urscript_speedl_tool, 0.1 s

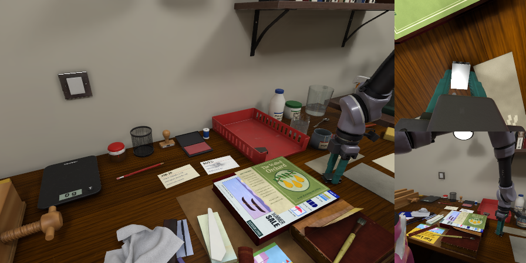R 450 481 573, -2 100 0, 2 0 100, 31. Camera 1258, 0 48 88, 100 0 0

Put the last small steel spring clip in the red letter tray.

speedl(in_tool([0.003, -0.001, -0.098, 0.00, 0.00, 0.00]), a=5)
rq_move(251)
